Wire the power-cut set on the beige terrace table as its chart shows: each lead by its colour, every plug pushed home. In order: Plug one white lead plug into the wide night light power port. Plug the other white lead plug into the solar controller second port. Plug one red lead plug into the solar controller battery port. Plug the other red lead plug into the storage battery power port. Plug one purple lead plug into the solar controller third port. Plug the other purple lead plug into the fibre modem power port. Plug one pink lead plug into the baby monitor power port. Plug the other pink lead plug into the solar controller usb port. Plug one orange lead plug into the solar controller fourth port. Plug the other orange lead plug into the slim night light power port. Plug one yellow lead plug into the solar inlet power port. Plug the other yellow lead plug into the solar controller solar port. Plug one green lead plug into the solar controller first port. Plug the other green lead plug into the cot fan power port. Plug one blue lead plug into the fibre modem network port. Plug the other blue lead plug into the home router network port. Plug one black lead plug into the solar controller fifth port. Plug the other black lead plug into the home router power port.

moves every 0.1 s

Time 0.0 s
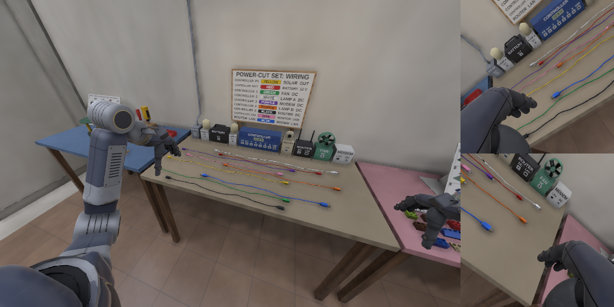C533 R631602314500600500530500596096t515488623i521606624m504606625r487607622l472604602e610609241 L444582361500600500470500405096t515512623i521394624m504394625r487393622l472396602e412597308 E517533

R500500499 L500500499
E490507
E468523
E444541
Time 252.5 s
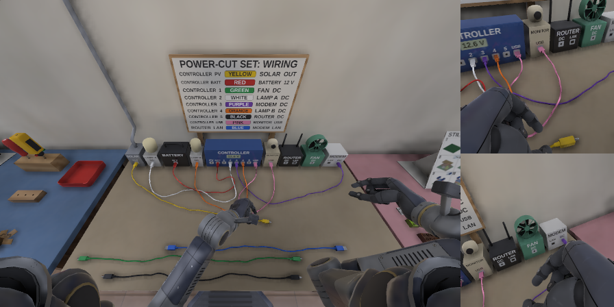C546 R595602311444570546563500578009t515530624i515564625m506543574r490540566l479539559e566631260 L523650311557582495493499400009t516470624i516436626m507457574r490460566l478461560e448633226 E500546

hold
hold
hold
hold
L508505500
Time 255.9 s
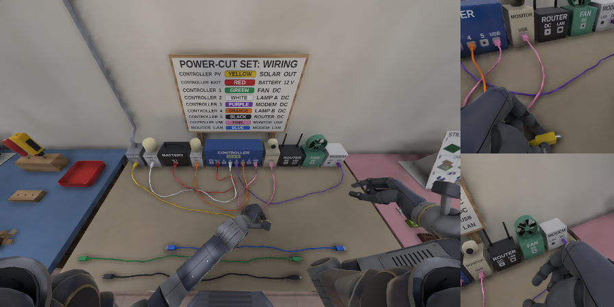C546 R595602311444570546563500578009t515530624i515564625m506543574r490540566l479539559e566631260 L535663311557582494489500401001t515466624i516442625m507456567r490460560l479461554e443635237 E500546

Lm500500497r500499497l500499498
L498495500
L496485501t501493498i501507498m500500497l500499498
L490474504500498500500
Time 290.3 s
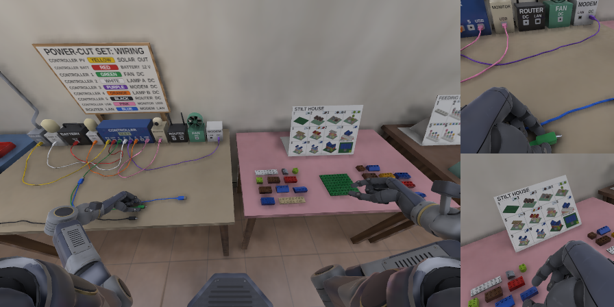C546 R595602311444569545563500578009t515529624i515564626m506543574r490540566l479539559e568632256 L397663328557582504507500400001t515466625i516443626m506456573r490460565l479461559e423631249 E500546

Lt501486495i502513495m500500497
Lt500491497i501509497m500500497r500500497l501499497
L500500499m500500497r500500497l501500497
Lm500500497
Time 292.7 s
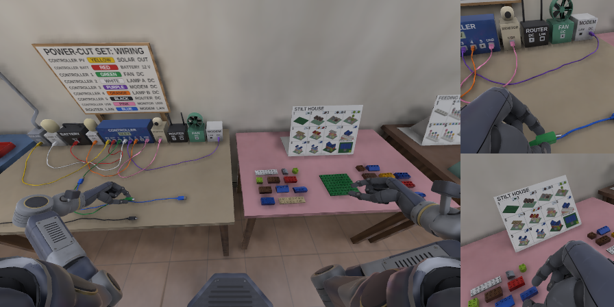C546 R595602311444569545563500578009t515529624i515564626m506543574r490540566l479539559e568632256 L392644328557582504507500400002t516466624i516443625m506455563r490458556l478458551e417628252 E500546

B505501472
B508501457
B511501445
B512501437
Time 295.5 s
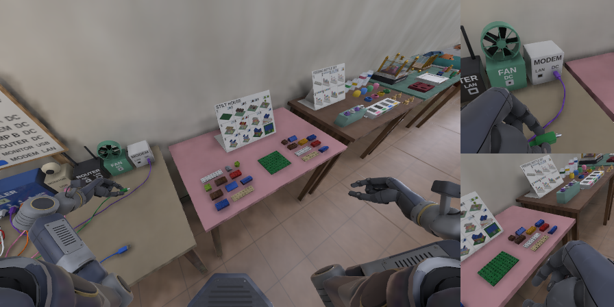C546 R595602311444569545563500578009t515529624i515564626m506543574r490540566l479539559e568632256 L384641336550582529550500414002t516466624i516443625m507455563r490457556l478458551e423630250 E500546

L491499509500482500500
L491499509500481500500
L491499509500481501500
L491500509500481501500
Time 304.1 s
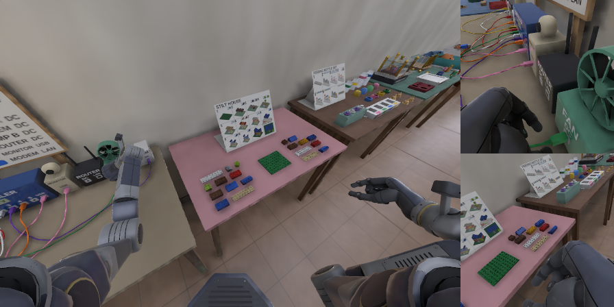C546 R595602311444569545563500578009t515529624i515564626m506543574r490540566l479539559e568632255 L365647366472584547586499551012t515472625i515434626m506457574r490460566l478461558e424619282 E500546

L526483483500514501500m500500501
L524489485500518500500l501500501
L523492486500519500500
L522493487500519500500
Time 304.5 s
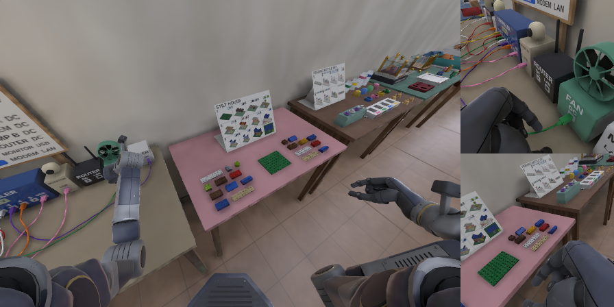C546 R595602311444569545563500578009t515529624i515564626m506543574r490540566l479539559e568632255 L376641360484583553596500529012t515472625i515434626m506457574r490460566l479461559e428627269 E500546

L521494487500518500500
L521495488501518500500
L521496489501518500500
L520497489500518500500
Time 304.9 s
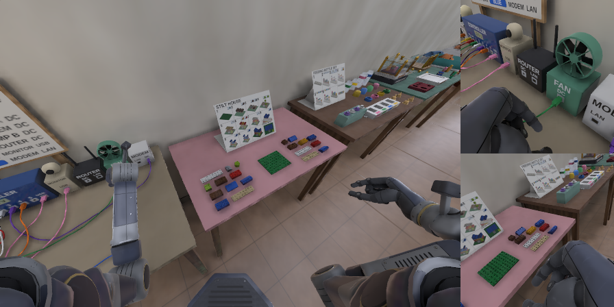C546 R595602311444569545563500578009t515529624i515564626m506543574r490540566l479539559e568632256 L386639355499583556600500502012t515472625i515434626m506457574r490460566l479461559e433632258 E500546

L520498490500519500500
L519498490501519500500
L519498490501518499500
L519499490500518499500
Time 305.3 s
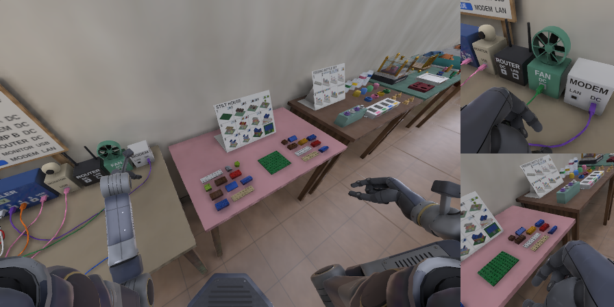C546 R595602311444569545563500578009t515529624i515564626m506543574r490540566l479539559e568632256 L396638351515583554597500474012t515472625i515434626m506457574r490460566l479461559e437634250 E500546

L518499491500518500500
L518500491500518500500
L519500491500518500500
L518500491501519500500
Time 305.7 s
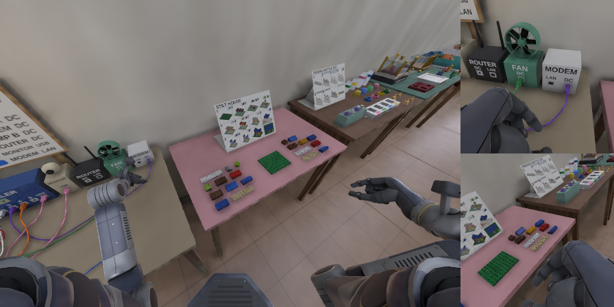C546 R595602311444569545563500578009t515529624i515564626m506543574r490540566l479539559e568632256 L404638347528583548586500449012t515472625i515434626m506457574r490460566l479461559e441635246 E500546

L518501492501519499500
L518501492500518499500
L518502492500518500500
L517502493500519500500
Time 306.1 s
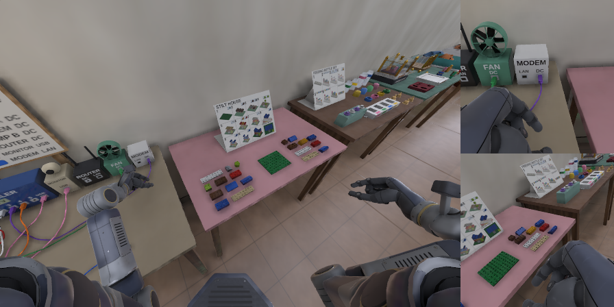C546 R595602311444569545563500578009t515529624i515564626m506543574r490540566l479539559e568632256 L413639343541582539569500427012t515472625i515434626m506457574r490460566l479461559e443635244 E500546

L517502493500519499500
L517502493500518499500
L517503493500518500500
L516503494500518500500
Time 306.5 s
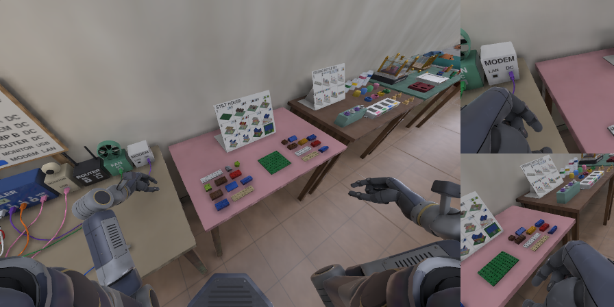C546 R595602311444569545563500578009t515529624i515564626m506543574r490540566l479539559e568632256 L421640340551582526546500411012t515472625i515434626m506457574r490460566l479461559e442635245 E500546

L516504494500518499500
L515505494500518499500
L515505495500518499500
L513505496500516500500
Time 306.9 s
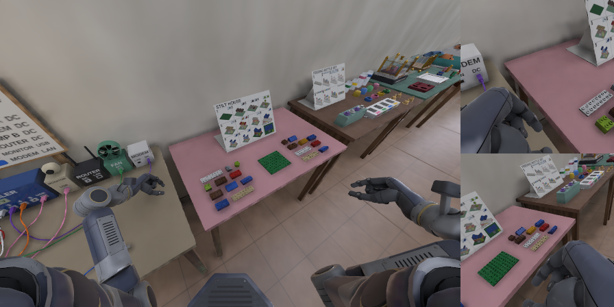C546 R595602311444569545563500578009t515529624i515564626m506543574r490540566l479539559e568632256 L428642337557582511520500402012t515472625i515434626m506457574r490460566l479461559e439634247 E500546

L510504497500513500500
L507505497500510499500
L506506497500507499500
L504505498500504500500
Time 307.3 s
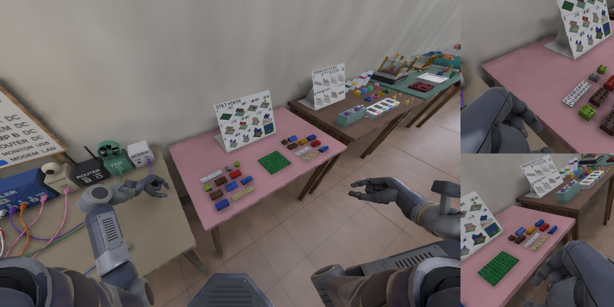C546 R595602311444569545563500578009t515529624i515564626m506543574r490540566l479539559e568632255 L431644336558581502504500400012t515472625i515434626m506457574r490460566l479461559e438634248 E500546

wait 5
L500500500
hold
hold
hold
B500500503
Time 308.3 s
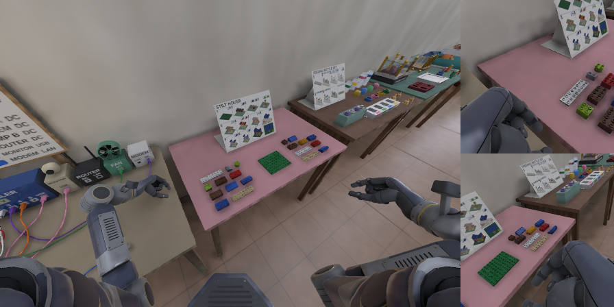C546 R595602311444569545563500578009t515529624i515564626m506543574r490540566l479539559e568632256 L432645336558582501503500400012t515472625i515434626m506457574r490460566l479461559e437634248 E500546

B498500513
B496499528
B495498542
B494498553
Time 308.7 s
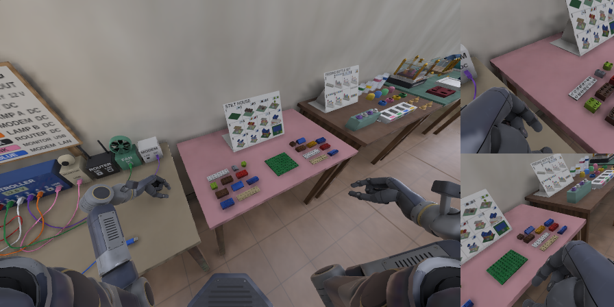C546 R595602311444569545563500578009t515529624i515564626m506543574r490540566l479539559e568632256 L432645336558582501503500400012t515472625i515434626m506457574r490460566l479461559e438634248 E500546

B492498563
B492497569
B492497572
B491497572
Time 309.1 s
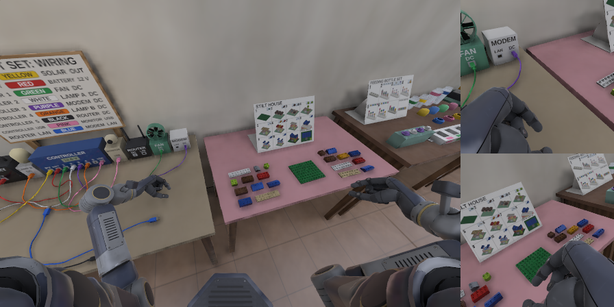C546 R595602311444569545563500578009t515529624i515564626m506543574r490540566l479539559e568632256 L432645336558582501503500400012t515472625i515434626m506457574r490460566l479461559e438634248 E500546

B491498569
B493498563
B494498554
B495498542
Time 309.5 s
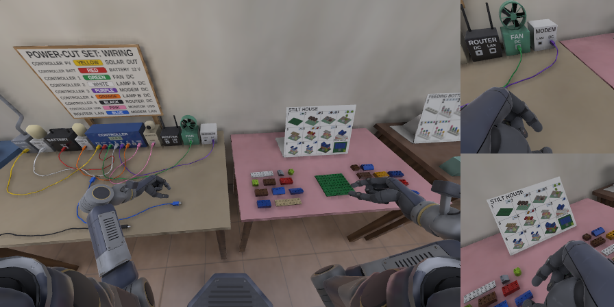C546 R595602311444569545563500578009t515529624i515564626m506543574r490540566l479539559e568632256 L432645336558581501503500400012t515472625i515434626m506457574r490460566l479461559e438634248 E500546

B496499528
B498500514
hold
hold
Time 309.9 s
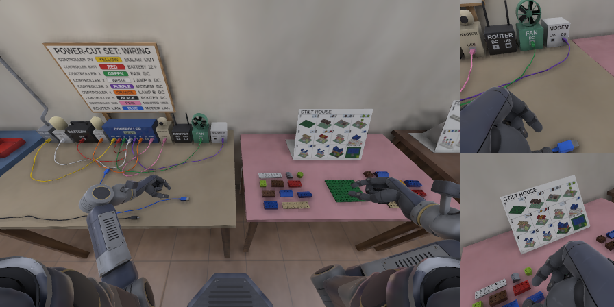C546 R595602312444569545563500578009t515529624i515564626m506543574r490540566l479539559e568632256 L432645336558581502503500400012t515472625i515434626m506457574r490460566l479461559e438634248 E500546

L500500500
hold
hold
hold
L505506500
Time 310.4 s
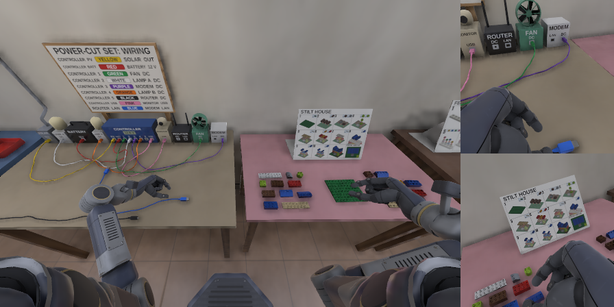C546 R595602311444569545563500578009t515529624i515564626m506543574r490540566l479539559e568632256 L432645336558582501503500400012t515472625i515434626m506457574r490460566l479461559e437634248 E500546

L511514501
L517520502500501500500
L519523502500501501500
L517522502
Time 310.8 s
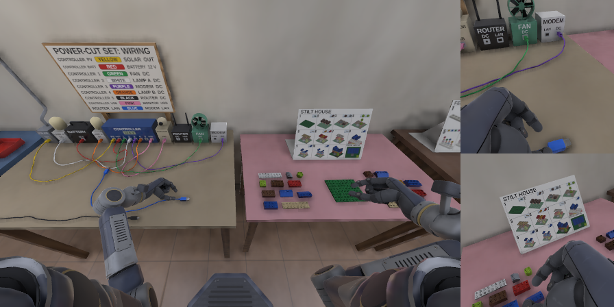C546 R595602311444569545563500578009t515529624i515564626m506543574r490540566l479539559e568632256 L438653337557582501502499400012t515472625i515434626m506457574r490460566l479461559e441635245 E500546

L513520501
L508518500
L505514500
L502511500
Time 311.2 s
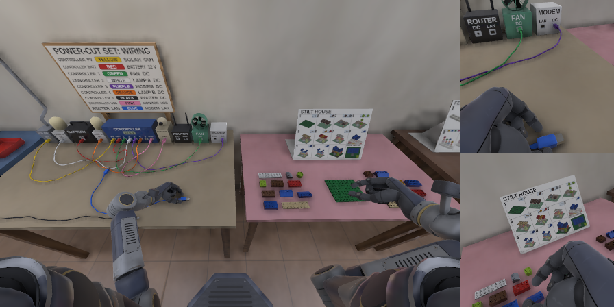C546 R595602311444569545563500578009t515529624i515564626m506543574r490540566l479539559e568632256 L442661337557582501502499400012t515472625i515434626m506457574r490460566l479461559e444635243 E500546

L501508499
L500505499
hold
hold
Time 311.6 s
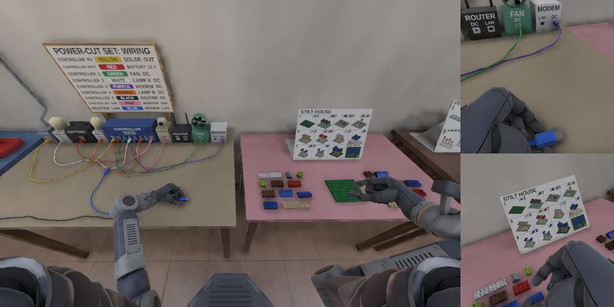C546 R595602311444569545563500578009t515529624i515564626m506543574r490540566l479539559e568632256 L443663337557582501502500400012t516472625i515434626m506457574r490460566l479461559e444635242 E500546

Lt499494500i500506500
L499500500500501500500
Lt499494500i500507500
L500500499t499494500i501507500
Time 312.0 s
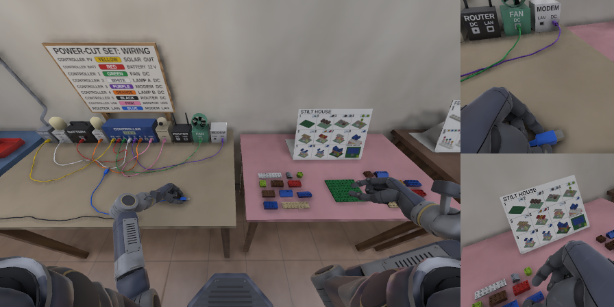C546 R595602311444569545563500578009t515529624i515564626m506543574r490540566l479539559e568632256 L443663337557582500501500400005t516468625i515439626m506457574r490460566l479461559e444635243 E500546

Lt500495498i501506498
Lt500487495i502513495m500500497r500500498l500500498
Lt501480492i503519491r500500497
Lt501484495i502514495m500500497l501500497
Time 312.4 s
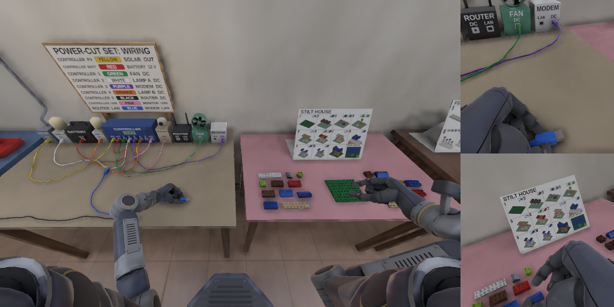C546 R595602311444569545563500578009t515529624i515564626m506543574r490540566l479539559e568632256 L443663337557582500501499400003t516467624i516441625m506457572r490460564l479461558e444635242 E500546

Lt500490497i501508497m500500497r500500497
L498495500m500500497r500500497l501500498
L496488499t501490497m500500497l500500498
L491479497m500500497r500500497l500500498
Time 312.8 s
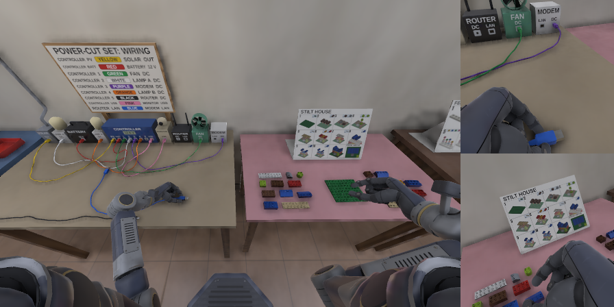C546 R595602311444569545563500578009t515529624i515564626m506543574r490540566l479539559e568632255 L441660337557582500501500400003t515467624i516440625m506456569r491460561l479460555e444635243 E500546

L485472494
L477469490i502510497m500500497r500500497l500499498
L468470483i502511497m500500497r499499498l500499498
L465477480t501488496i502513496m500500497
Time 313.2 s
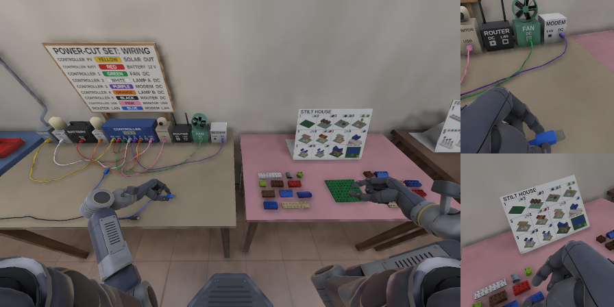C546 R595602311444569545563500578009t515529624i515564626m506543574r490540566l479539559e568632256 L430647332557582501501500400003t516467624i516441626m506456565r490460558l479460553e440634246 E500546

L468486480t501486496i502515495m500500497r499499499l500499498
L474493483t502484495i503516494m500499498r500499499
L480498487t501490497i501510497
L487499491500500500500t501491497i501509497m500499499r500499499l500499499
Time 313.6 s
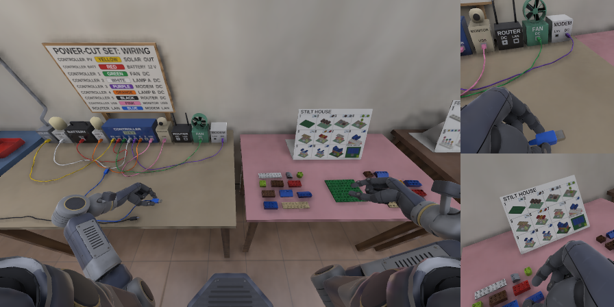C546 R595602311444569545563500578009t515529624i515564626m506543574r490540566l479539559e568632256 L420644325557582501501500400004t516467624i516441626m506455563r490459557l478459551e437634248 E500546

Lr500499499
L499500499
Lr500499499
hold
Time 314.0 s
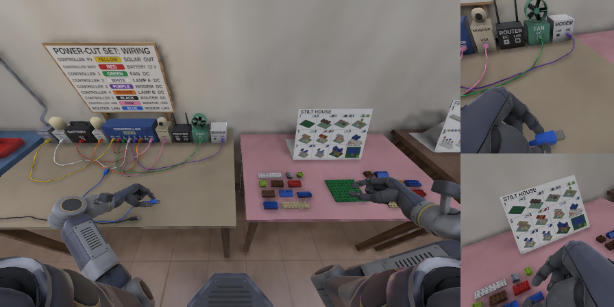C546 R595602311444569545563500578009t515529624i515564626m506543574r490540566l479539559e568632256 L419644325557582501501500400004t516467624i516441626m506455562r490458556l478458550e437634248 E500546

B500500498
B501501490
B501503478
B502504466
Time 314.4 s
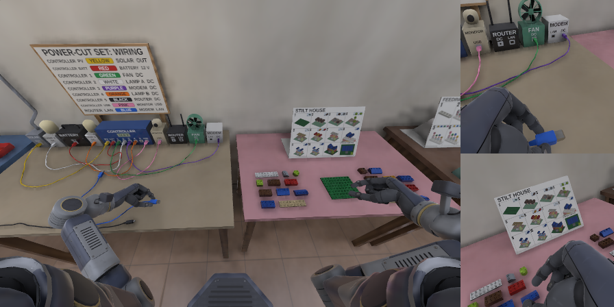C546 R595602311444569545563500578009t515529624i515564626m506543574r490540566l479539559e568632256 L419644325557582501501500400004t516467624i516441626m506455562r490457555l478458550e436634247 E500546

B502505456
B503506448
B503507440
B504508432
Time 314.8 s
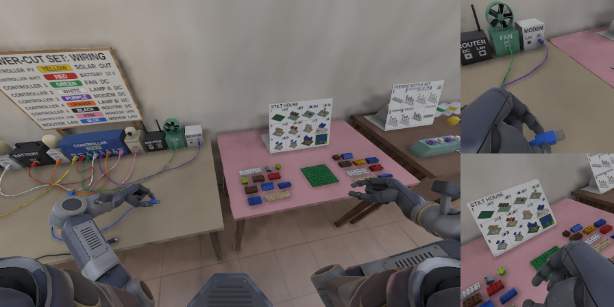C546 R595602311444569545563500578009t515529624i515564626m506543574r490540566l479539559e568632257 L419644325557582501501500400004t516467624i516441626m506455562r490457555l478458550e436634246 E500546

B504508427
B505509424
B505509422
B505509422
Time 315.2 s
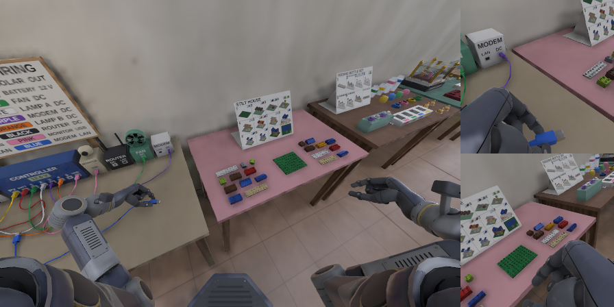C546 R595602311444569545563500578009t515529624i515564626m506543574r490540566l479539559e568632257 L419644325557582500501500400004t516467624i516441626m506455562r490457555l478458550e436634246 E500546

B504508424
B504508428
B504508433
B503507440
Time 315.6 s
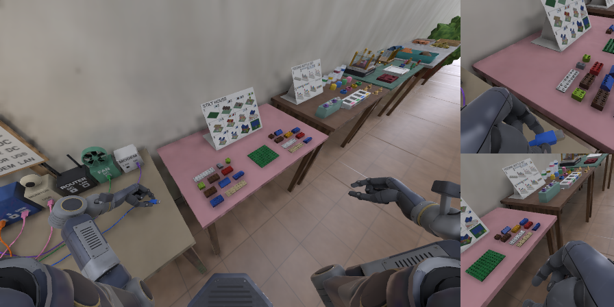C546 R595602311444569545563500578009t515529624i515564626m506543574r490540566l479539559e568632257 L419644325557582500501500400004t516467624i516441626m506455562r490457555l478458550e436634247 E500546

B503506448
B502505458
B502503468
Lt502490498 B501502479
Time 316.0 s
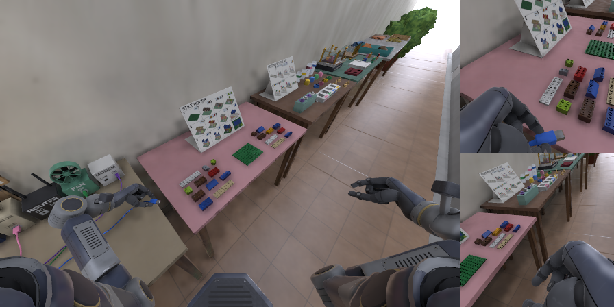C546 R595602311444569545563500578009t515529624i515564626m506543574r490540566l479539559e568632256 L419644325557582500501500400004t516467624i516441626m506455562r490457555l478458550e436634248 E500546

B501501490
hold
hold
hold
hold
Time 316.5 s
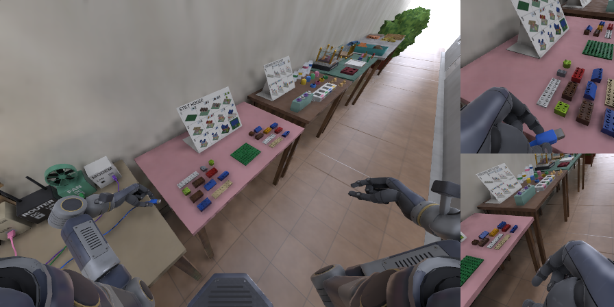C546 R595602311444569545563500578009t515529624i515564626m506543574r490540566l479539559e568632256 L419644325557582501501500400004t517467625i516441626m506455562r490457555l478458550e437634248 E500546

L497496501500498500500
L493492503500495500500
L489491504500490500500
L487493505500485500500t500491497i501508497r500499500l500500501
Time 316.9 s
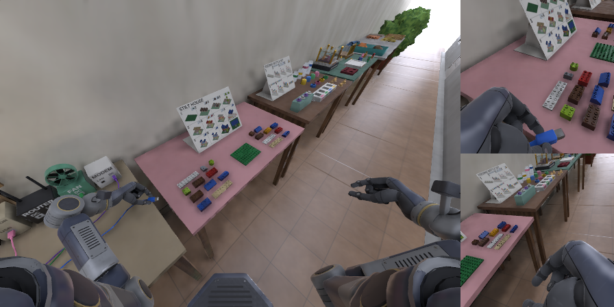C546 R595602311444569545563500578009t515529624i515564626m506543574r490540566l479539559e568632255 L416642326557582505509500400004t517467625i516441626m506455562r490457555l478458550e436634249 E500546

L486494505501483500500m500500501
L485495506501482500500
L484496506500481500500t500492498r500500501
L484496507500480500500
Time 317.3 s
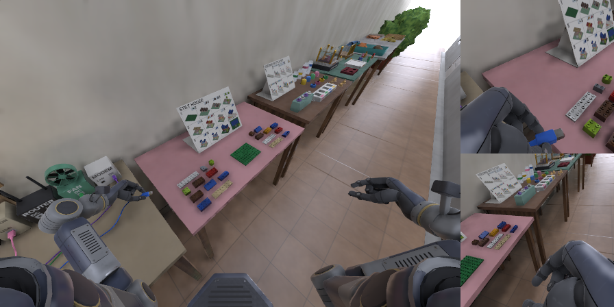C546 R595602311444569545563500578009t515529624i515564626m506543574r490540566l479539559e568632256 L409640330554582521536500407004t516467624i516440625m506455563r490457556l478458551e439634247 E500546

L484496507500480501500
L484497506500481501500
L484498506500481500500
L484499506501481500500
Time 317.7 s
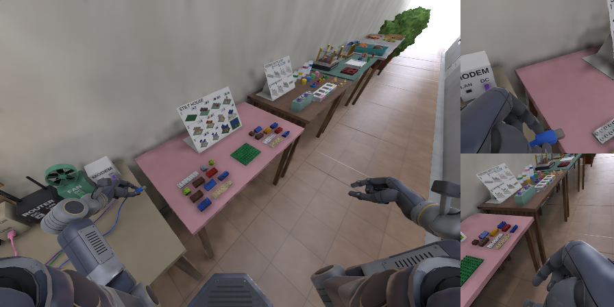C546 R595602311444569545563500578009t515529624i515564626m506543574r490540566l479539559e568632256 L402638334545582535562500421004t516467625i516441625m506455563r490457557l478458551e441635246 E500546

L484498506501481501500
L485499506500481501500
L485500507500481500500
L485500507500481500500
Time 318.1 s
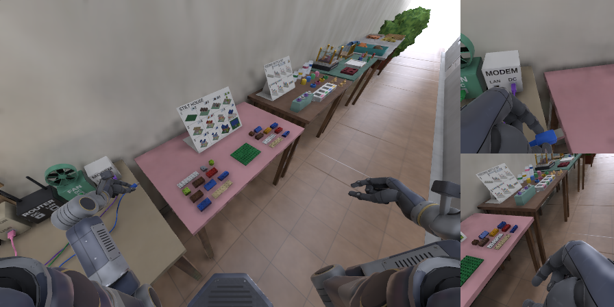C546 R595602311444569545563500578009t515529624i515564626m506543574r490540566l479539559e568632256 L395638337533582547581500442004t516467625i516441625m506455563r490457557l478458551e443635245 E500546

L485500506500481500500
L485500506500480501500
L485501506500480501500
L486502506500481500500t501491497
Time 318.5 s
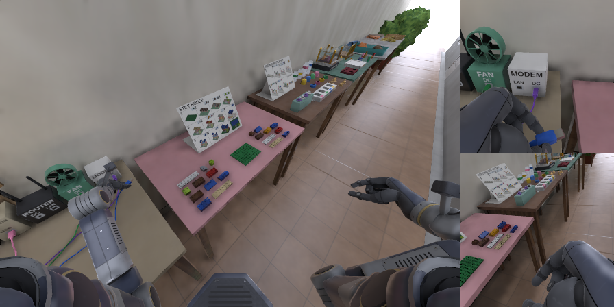C546 R595602311444569545563500578009t515529624i515564626m506543574r490540566l479539559e568632256 L387638340517582554595501468004t516467625i516441625m506455563r490457557l478458551e442635246 E500546

L486502506500481500500i501508498
L486502505500481500500t500492498
L486502505501481500500
L486503505500481501500l501501500
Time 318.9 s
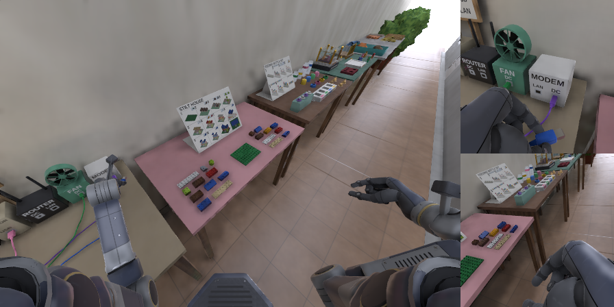C546 R595602311444569545563500578009t515529624i515564626m506543574r490540566l479539559e568632256 L381639343501582557600501496004t516467624i516440626m506455563r490457557l478458551e439634250 E500546

L486504506500480501500
L486504506500480500500
L487505505500481500500
L486505504500481500500e488494519
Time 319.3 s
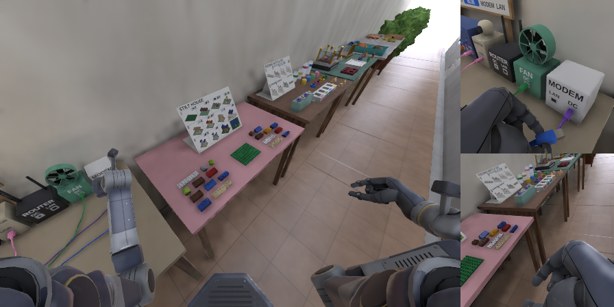C546 R595602311444569545563500578009t515529624i515564626m506543574r490540566l479539559e568632255 L374641346484582555597502525004t516467625i516440626m506455563r490457557l478459551e436632258 E500546

L486506504500481500500e487493520
L486506504500481500500
L487507505500481500500
L486508504500481500500
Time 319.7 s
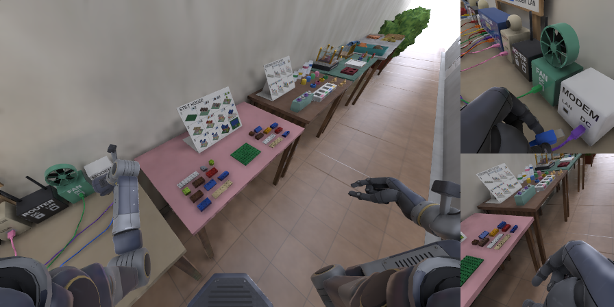C546 R595602311444569545563500578009t515529624i515564626m506543574r490540566l479539559e568632256 L367644348469582548585502552004t516467625i516440626m506455563r490457557l478459551e431629267 E500546

L485509503500481500500
L484510503500481500500
L485511502500484500500
L485512501499489500500
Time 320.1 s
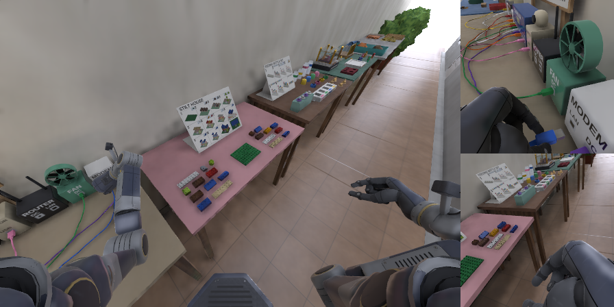C546 R595602311444569545563500578009t515529624i515564626m506543574r490540566l479539559e568632255 L360649349457582538568502573004t516467625i516440626m506455563r490457557l478459551e427623278 E500546

L485513499500494500500
L485513498
L488511498500500500500
L491508498
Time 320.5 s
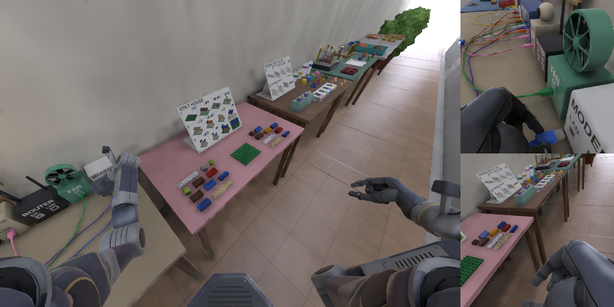C546 R595602311444569545563500578009t515529624i515564626m506543574r490540566l479539559e568632255 L354654349455582535564502577004t516467625i516440626m506455563r490457557l478459551e425621280 E500546

L496504498
hold
hold
hold
